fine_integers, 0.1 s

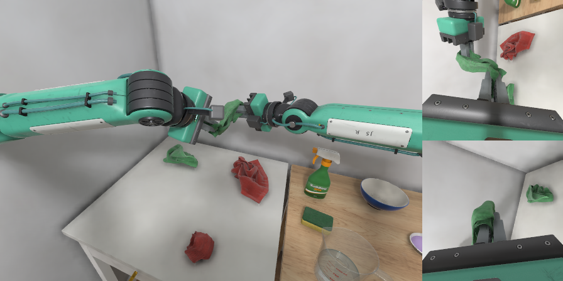R 731 71 1145, 49 84 -22, 30 -41 -86, 4. L 584 112 1165, 74 -34 -59, -54 24 -81, 5. Base. Head 12 32. Camera 144 19 1404, 83 18 -53, 21 -98 0
73077,7148,114534,-18554,449,-7146,440,58350,11153,116532,-13234,20405,-10456,541,0,0,0,2100,5587

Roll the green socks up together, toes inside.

73095,7134,114476,-18443,812,-6841,459,58327,10926,115996,-13187,20521,-10385,486,3,-2,-2,2100,5594
